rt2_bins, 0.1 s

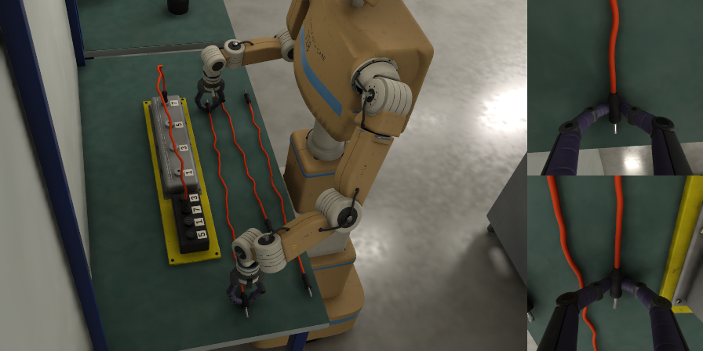R 320 -313 15, 2 -11 -99, 100 -6 2, 11, tips 0 -12 145, 0 15 146. L 369 452 15, 0 11 -99, -100 6 0, 11, tips 0 13 145, 0 -15 146. Base. Camera 653 1211 1501, -23 -61 -76, -96 25 9

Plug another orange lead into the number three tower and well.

0 128 128 130 128 128 128 255 128 128 128 128 127 128 128 128 130 128 128 128 255 128 128 128 128 128 128 128 128 128
